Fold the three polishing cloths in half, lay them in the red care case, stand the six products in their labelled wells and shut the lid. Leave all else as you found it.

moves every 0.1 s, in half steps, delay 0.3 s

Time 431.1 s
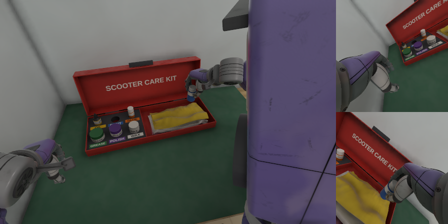C543 R524603392487597522451475584029t515524624i524568625m506568625r490543556e618579367 L430602304496600508547509412043t514483624i521424625m504424625r487423622e439582208

R437498474500490500500e443488509
R437500474500490500500
R435498476500490502500
R434496478500490502500
R434498480500490500500
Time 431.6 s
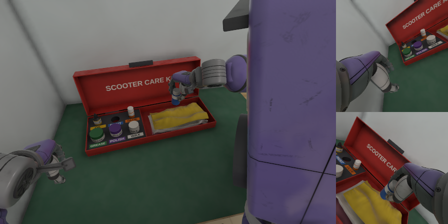C543 R507602385486597520444475579029t515524624i524568625m506568625r490543556e603576371 L430602304496600508547509412043t514483624i521424625m504424625r487423622e439582208

R432498483500490500500
R433500485500490502500
R431500487500490502500
R433500489500490500500
R431498489500490500500
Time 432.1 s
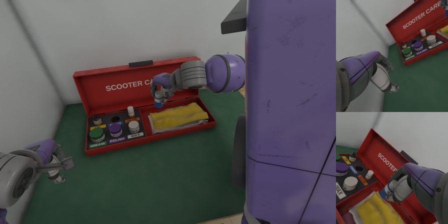C543 R490602380483597519437475574029t515524624i524568625m506568625r490543556e587574372 L430602304496600508547509412043t514483624i521424625m504424625r487423622e439582208

R430498491502492502500
R432498491502492502500
R432500491500492500500
R430502493500494500500
R431506497500494502500
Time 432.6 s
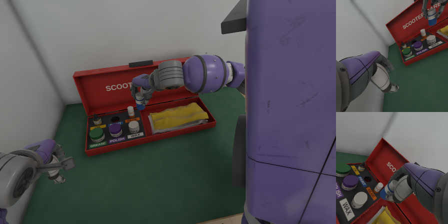C543 R472602377482597518431474568029t515524624i524568625m506568625r490543556e572574371 L430602304496600508547509412043t514483624i521424625m504424625r487423622e439582208

R433512499500494502500
R433518501500494502500
R440526504
R448536506
R466548506500498500500
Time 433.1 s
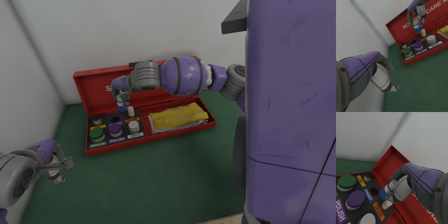C543 R453603376481597516427475564029t515524624i524568625m506568625r490543556e556575366 L430602304496600508547509412043t514483624i521424625m504424625r487423622e439582208

R482550503
R492544503
R498530500
R500514500
hold
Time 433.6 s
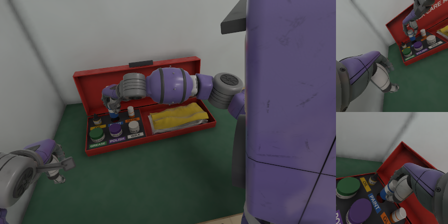C543 R444614377481597516426475563029t515524624i524568625m506568625r490543556e547580362 L430602304496600508547509412043t514483624i521424625m504424625r487423622e439582208

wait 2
R500500500
R498502502498500498500t503518495i499491498m499494498
R497504505495500495500
R499506504495500495500
R500508502
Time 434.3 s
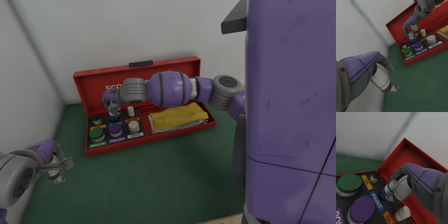C543 R443617377480597516426475563029t515524624i524568625m506568625r490543556e547582362 L430602304496600508547509412043t514483624i521424625m504424625r487423622e439582208

R500512500
R500512500
R500512500
R500512500
R500512500
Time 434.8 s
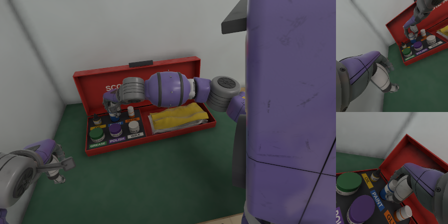C543 R443619378483598513426478563029t516524624i524568626m505568625r490543556e545583361 L430602304496600508547509412043t514483624i521424625m504424625r487423622e439582208

R500512500
R500512500
R500512500t501517496
R500512500
R500512500
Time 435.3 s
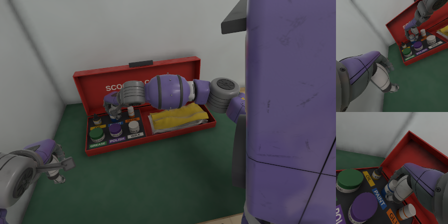C543 R443623378483598513426478563029t516524624i524568626m505568625r490543556e545584361 L430602304496600508547509412043t514483624i521424625m504424625r487423622e439582208

R500510500
R500506500
hold
hold
R500506500t501511497i499494498m500496499
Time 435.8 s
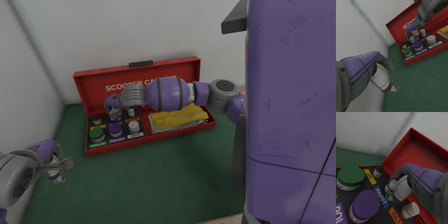C543 R443625378483598514426478563029t516524624i524568626m505568625r490543556e546586361 L430602304496600508547509412043t514483624i521424625m504424625r487423622e439582208

Rt500503500i500498500m500499500
Rt500499500i500501500m500501500
Rt500499500i500501500m500501500
Rt500498500i500502500m500502500
Rt500497500i500502500m500502500
R500504500t500493500i500507500m500506500r500499502
Rt500491501i500505500r500499505
Rt500491501m501503500r500497506
Rt499491501m501501500r500498506
Rr500500505
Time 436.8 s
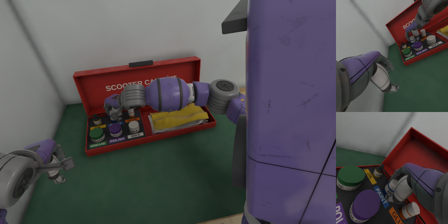C543 R443625378483598513426478563038t516522624i524575626m505574625r490542557e546586361 L430602304496600508547509412043t514483624i521424625m504424625r487423622e439582208

Rt499492500
Rt499492500
Rr500500501
hold
hold
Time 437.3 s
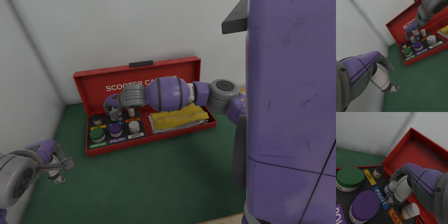C543 R443625378483598513426478563044t515518624i524576626m506576625r490541565e545586361 L430602304496600508547509412043t514483624i521424625m504424625r487423622e439582208

hold
hold
R500492500t499495501
R502476500
R502454498t500500501
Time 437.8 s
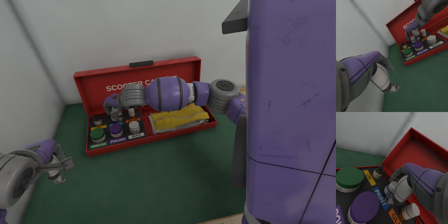C543 R443625378483598513426478563045t515516624i524576626m506576625r490540566e545586361 L430602304496600508547509412043t514483624i521424625m504424625r487423622e439582208

R506440497t501500500i500504500m500505500
R511436492t501495499i500510499m500510500
R516436489500502500500t500491499i500512499m500512500
R528444487500508498500i500509500
R537450492497514496500
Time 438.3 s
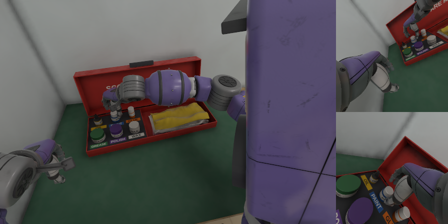C543 R444615377483598514426478563052t515512625i524579626m506579625r490540566e546582361 L430602304496600508547509412043t514483624i521424625m504424625r487423622e439582208

R544454495497518494500t500499500
R548456498495520495500m500501500
R549458504495520495500
R548458510495520495500
R545456515495520495500
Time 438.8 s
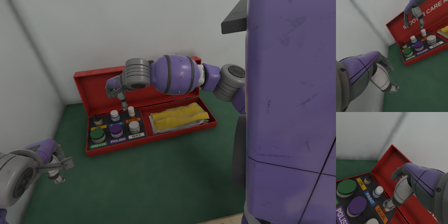C543 R453601375487598514432481571071t515504624i524590626m506589625r490540566e550573362 L430602304496600508547509412043t514483624i521424625m504424625r487423622e439582208

R542456519495520495500
R540456522495518497500
R541454526495516497500
R541454528495516497500
R539458528497518496500
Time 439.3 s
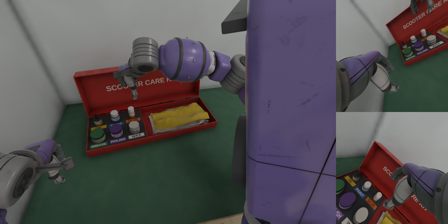C543 R465590378493599511446487583071t515504624i524590626m506590625r490540566e555566363 L430602304496600508547509412043t514483624i521424625m504424625r487423622e439582208

R537460530497518496500
R538460532495518497500
R532466537496518499500
R525470540498518498500
R516480534500514498500
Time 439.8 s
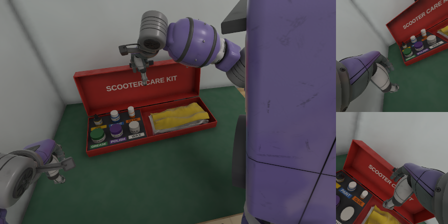C543 R475579385496600509458490590071t515504624i524590626m506590625r490540566e559559362 L430602304496600508547509412043t514483624i521424625m504424625r487423622e439582208

R510486525500510500500
R504494513500506500500
hold
R500500500
hold
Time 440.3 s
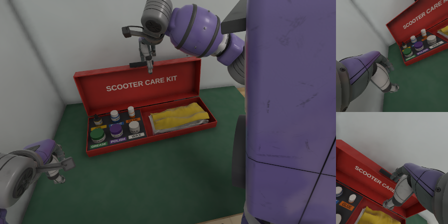C543 R481572394498600506471493595071t515504624i524590626m506590625r490540566e559556361 L430602304496600508547509412043t514483624i521424625m504424625r487423622e439582208

hold
Rt500498500i499502500m500501500r500500501
Rt500494500i498507500m499505500r500498514
Rt500488500i498511500m498511501r499507538
Rt501487499i498510499m498514500r497544552
Rt501491498i499508498m499511499r498561539
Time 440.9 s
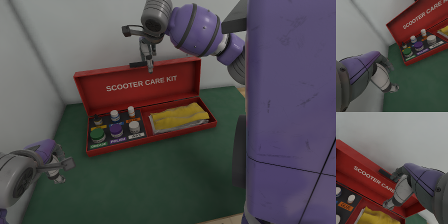C543 R481572394498600507471493596074t515503624i524591626m506590625r490540567e559556360 L430602304496600508547509412043t514483624i521424625m504424625r487423622e439582208

Rm499506499r499549514
Rr500525500
Rt500499500r500512498
hold
hold
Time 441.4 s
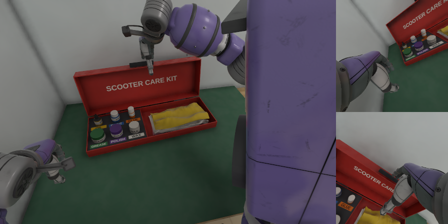C543 R481572394498600507471493596096t515488623i521605624m504606625r488598623e559556360 L430602304496600508547509412043t514483624i521424625m504424625r487423622e439582208

hold
R497498507t500503501i500492501m500496500r500498500
R495496517t500508501i500487501m500491500r500492500
R490496526t500511501i500487501m500487500r500489500
R489498532t500512500m500488500r500489500
R489498534t500504500m500499500r500492500
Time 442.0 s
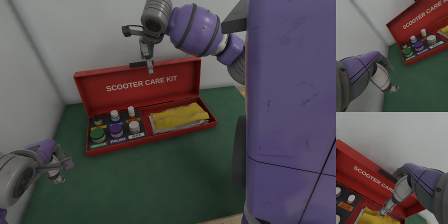C543 R481572394498600507471493596096t515488623i521603624m504606625r488606622e558556360 L430602304496600508547509412043t514483624i521424625m504424625r487423622e439582208

R489500534t500509501i499494500m500498500
R489500534t500503500i500499500
R489504534t500509500i500497500m500496500
R489506534t499499499i500502500
R489512532i500502500
